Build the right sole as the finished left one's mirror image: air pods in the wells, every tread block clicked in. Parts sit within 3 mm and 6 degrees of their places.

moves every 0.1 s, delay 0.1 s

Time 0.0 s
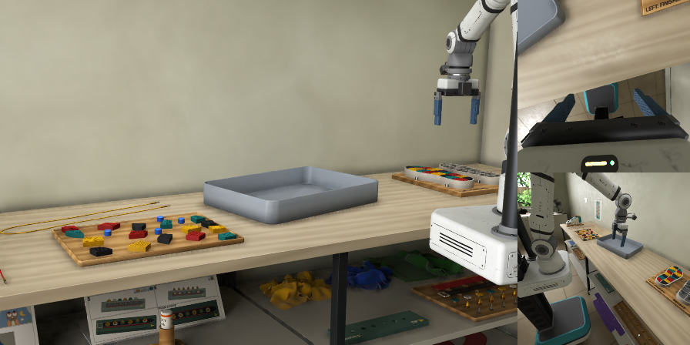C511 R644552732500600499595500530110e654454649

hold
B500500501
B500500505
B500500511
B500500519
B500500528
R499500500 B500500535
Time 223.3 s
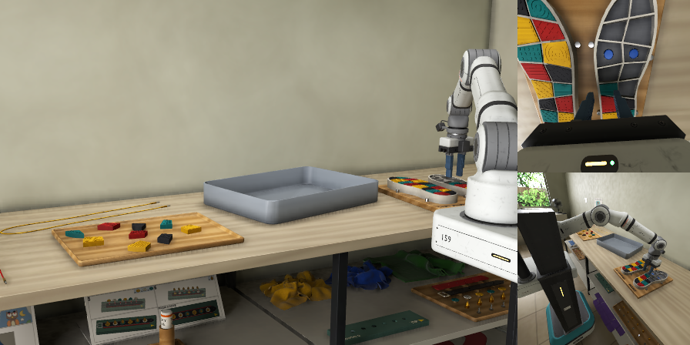C511 R662601789500600500589500546040e648508703

R452482473500509500500
R450490471500509500500
R449497471499509501500
R449499471499509501500
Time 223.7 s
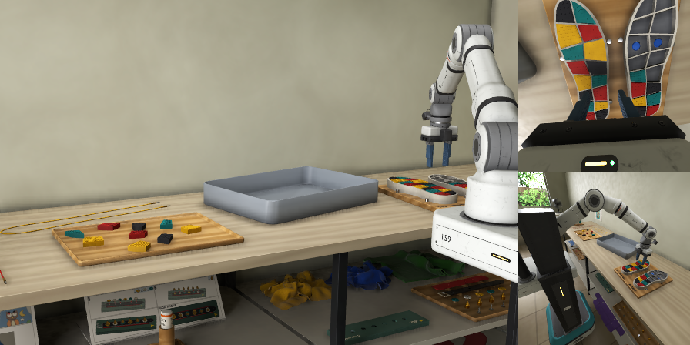C511 R641592777501600501594499534052e636490693

R449500471500509500500
R449500471500509500500
R448500471500509501500
R449500471499509501500
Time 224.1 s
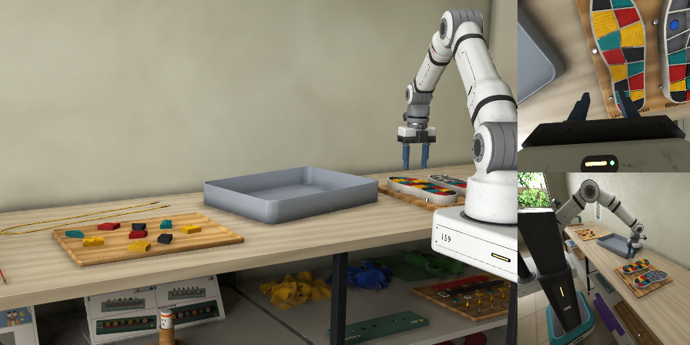C511 R622592767501600501597499523052e628484688

R449500471499509501500
R449500471499509500500
R449500471500509500500
R449500471500509500500
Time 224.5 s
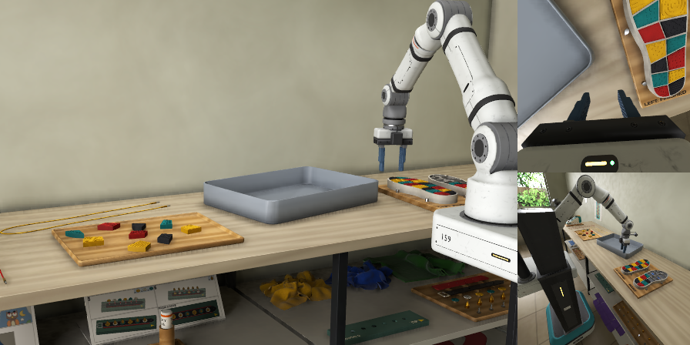C511 R601592756500600500600500510052e618479682

R449500471500509501500
R449499471500509501500
R449500470499508501500
R449500471499508501500
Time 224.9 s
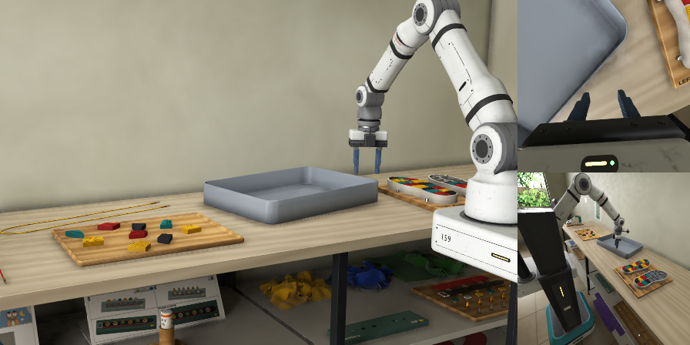C511 R580592744500600501600500497052e608476675

R449500471499509500500
R449500471500509500500
R449500471500509501500
R449500471500509501500
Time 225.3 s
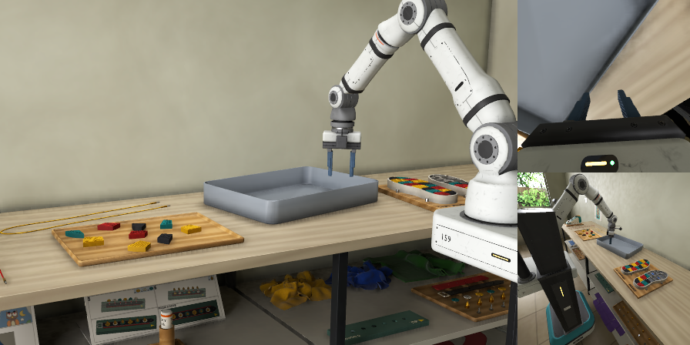C511 R559592732501600500599499484052e598476670

R449500471499509501500
R449500471499509500500
R449500471500509500500
R449500471500509501500
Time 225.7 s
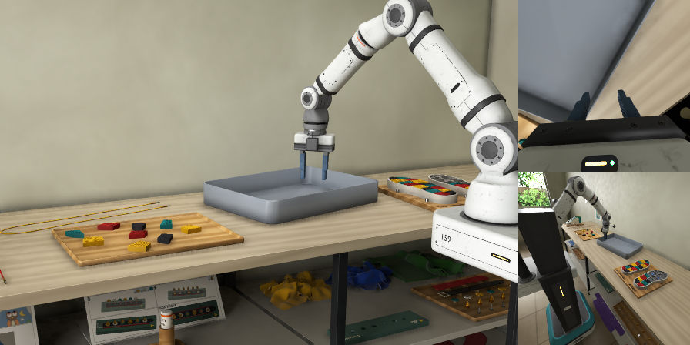C511 R538592721500600500596500472052e588479665

R449500471500509501500
R449499471500509501500
R449500471500509500500
R449500471499509500500
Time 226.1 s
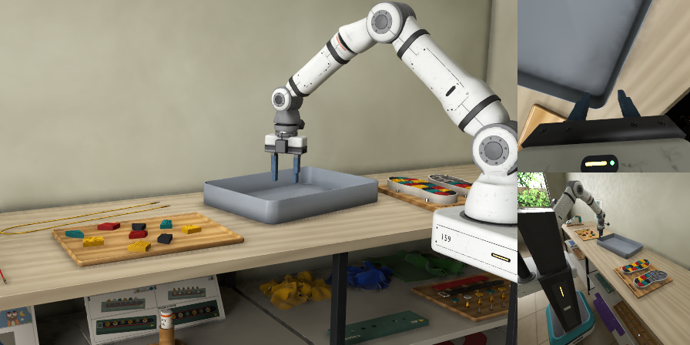C511 R516592709500600501591500459052e577483659

R450501471499508501500
R450500471500508501500
R449499470500509501500
R448500471500509500500
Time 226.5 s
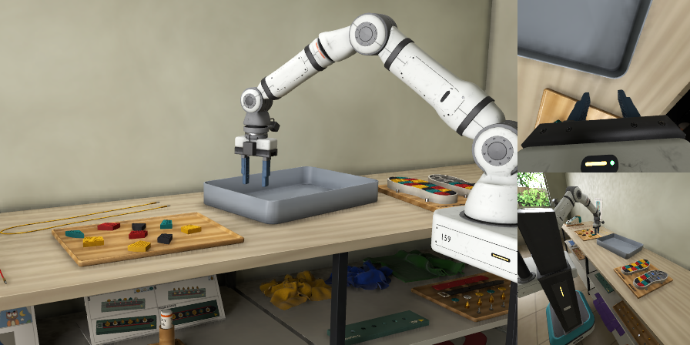C511 R495592697500600500586500448052e566491654

R449502471500509500500
R450505471500509501500
R451511472500509501500
R454517474499509501500
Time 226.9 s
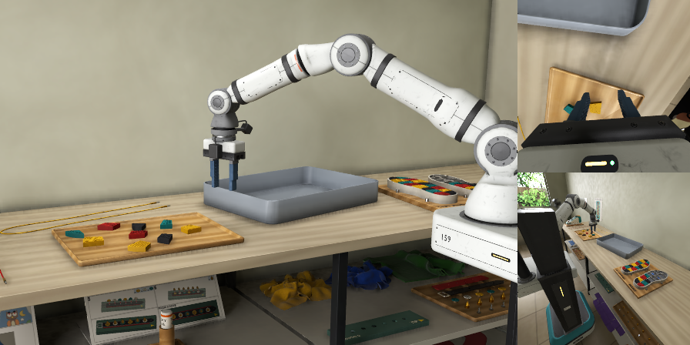C511 R472593684500600501577500436052e551508648

R464524480499509500500
R475527486500508501500
R487525493500506501500
R493520497500505501500
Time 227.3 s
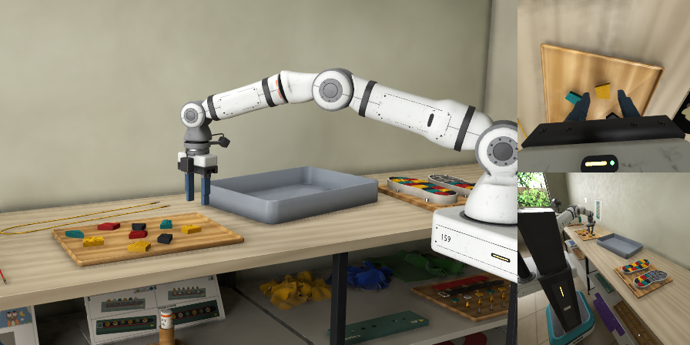C511 R458603677500600500569500427052e543526645

R498514499
R499508499500502500500
R500503500
hold
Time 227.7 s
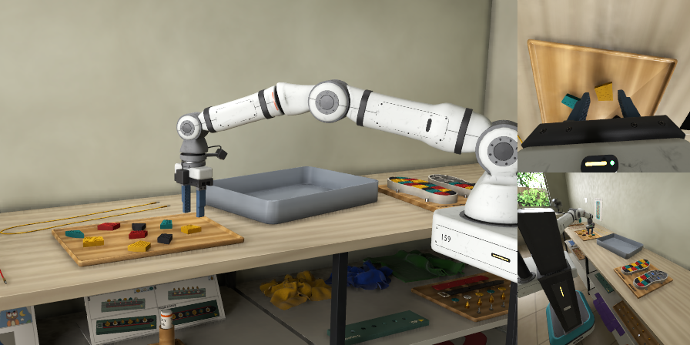C511 R457608676500600500565500424052e542529645

hold
hold
R500507501
R500515501
R500519501
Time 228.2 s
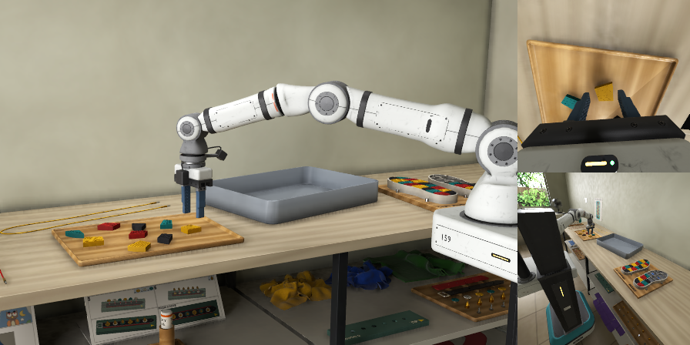C511 R457610676500600500565500424052e542531646

R500517501
R500512500
R500507500
R500503500
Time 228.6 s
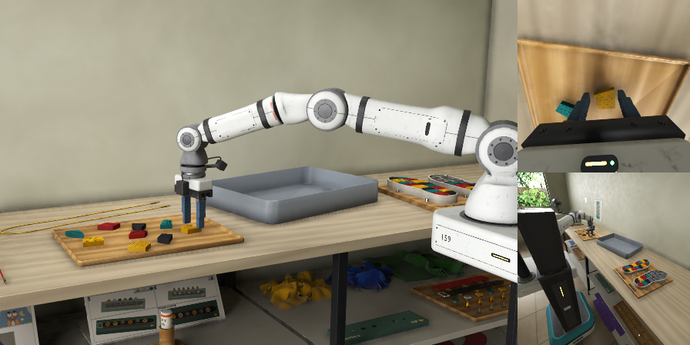C511 R457616677500600500565500424052e542534646

hold
hold
hold
R500500500500500500484
hold
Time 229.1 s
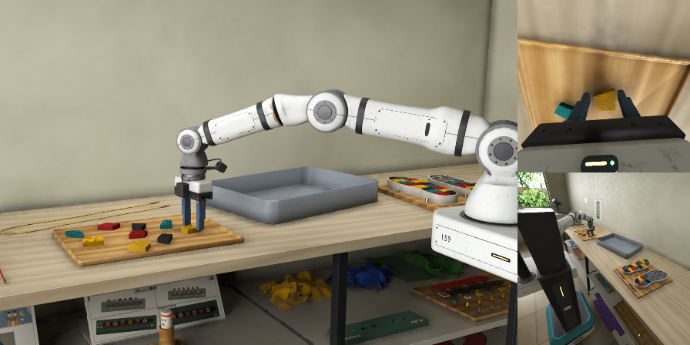C511 R457617677500600500565500424052e542535646

hold
hold
hold
R500499500500500500496
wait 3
